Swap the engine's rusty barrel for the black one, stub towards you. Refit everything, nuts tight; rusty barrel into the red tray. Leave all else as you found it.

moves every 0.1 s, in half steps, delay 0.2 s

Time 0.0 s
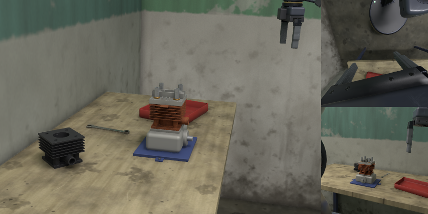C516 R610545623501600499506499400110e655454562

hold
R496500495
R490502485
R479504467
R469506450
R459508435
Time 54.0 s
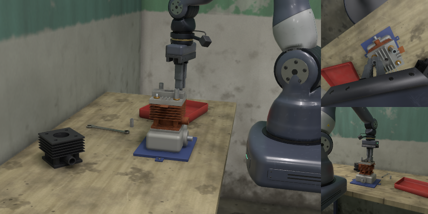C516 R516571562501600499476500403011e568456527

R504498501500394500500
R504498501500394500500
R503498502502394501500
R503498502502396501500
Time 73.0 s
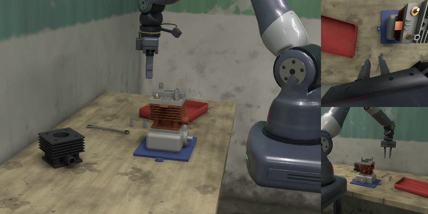C516 R492568591499600500504500400026e548468546

R524484437500534500500
R529494427500530500500
R529500423498528499500
R526508435498526499500
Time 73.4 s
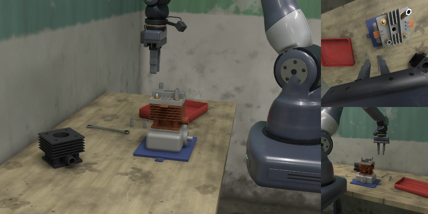C516 R497563578500600500477500403026e555462537

R519518455500522500500
R510520475499514502500
R504516491499514502500
R501512498500542500500
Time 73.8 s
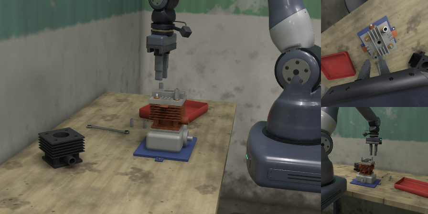C516 R502566566500600500460500408026e560458530

R500508500498576499500
R500504500497592501500
R502502501499598502500
R502502501500596500500
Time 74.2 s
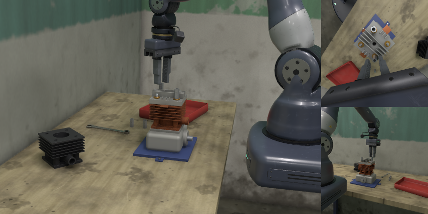C516 R502568565500600500427500431026e560459530

R502504501500596500500
R500504500500596500500
R501504498500598500500
R501502498499596502500
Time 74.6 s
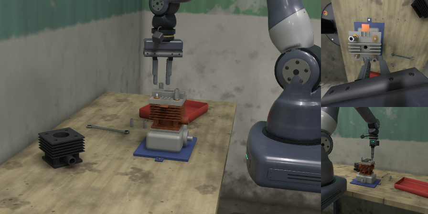C516 R502569565500600500400500498026e559459531

R502502501499596502500
R502502501500596500500
R500504500498596499500
R500504500499598502500
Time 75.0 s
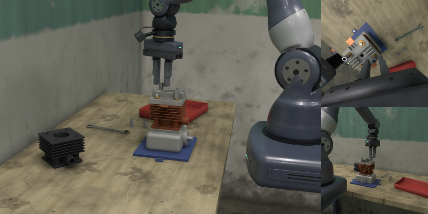C516 R502570565500600500424500565026e559459531

R502504501499596502500
R503502499500596500500
R500502500500590500500
R500502500500556500500
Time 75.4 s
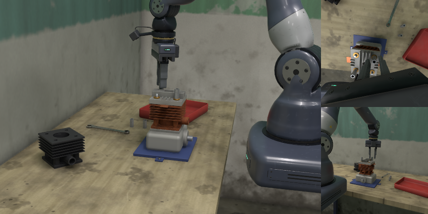C516 R502571565500600500487500599026e558459531

hold
hold
R500498500500500500474
hold
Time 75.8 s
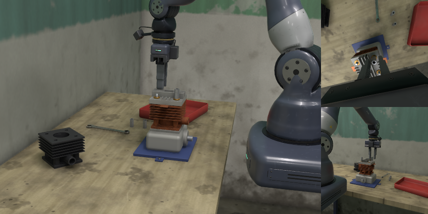C516 R502571565500600500521500598026e558460531

hold
hold
R502500501
hold
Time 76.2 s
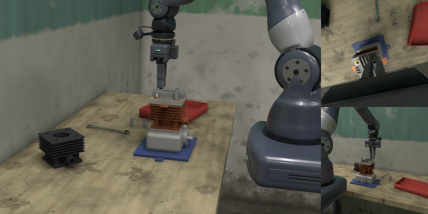C516 R502571565500600500521500598011e558460531

R502500501500498500500
R502500501500490500500
R502500501500480500500
R502500501500476500500
R502500501500476500500
R502500501500476500500
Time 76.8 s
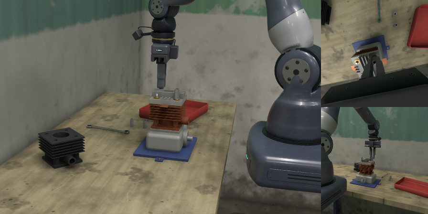C516 R502571565500600500514500599011e558460531

R502500501500478500500
R502500501500486500500
hold
hold
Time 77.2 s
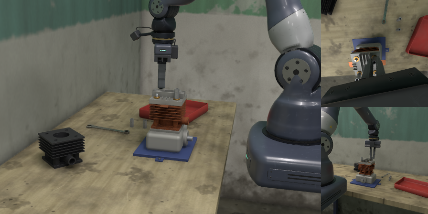C516 R502571565500600500497500600011e558460531

R502500501500474500500
R502500501500444500500
R502500501502418501500
R502500501502402501500
